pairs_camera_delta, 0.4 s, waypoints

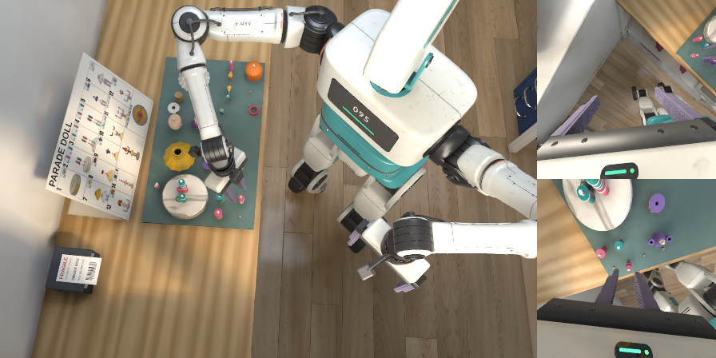R -92 40 1396, 16 44 89, 55 -78 29, 36. L 237 185 1036, -2 33 94, -69 -69 23, 128. Base. Camera 1436, 2 -33 -94

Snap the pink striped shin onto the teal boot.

R: position x=+9 y=+8 z=+19 rotation rx=-0.3 ry=+0.6 rz=-0.2 | L: position x=+0 y=+0 z=+0 | base forward=+0 left=+0 turn_left=+0.0
